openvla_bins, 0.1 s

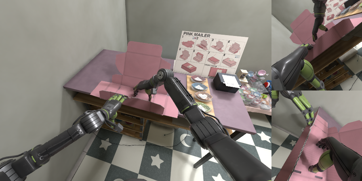R 42 39 746, 0 69 72, -90 -32 31, 80, tips 14 -1 124, 20 94 125, 4 93 125, -13 95 121, -28 95 107. L -89 120 655, 14 44 89, -35 86 -38, 96, tips 15 37 106, 21 -130 107, 6 -131 108, -13 -131 105, -31 -125 83. Base. Head 3 46. Camera 1369, 0 -71 -70

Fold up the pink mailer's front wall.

128 128 128 128 128 128 210 128 128 128 128 128 128 128 128 128 128 128 128 128 128 128 130 126 133 128 128 128 255 128 128 128 128 128 128 127 128 128 128 128 128 128 128 128 128 128 128 128 128
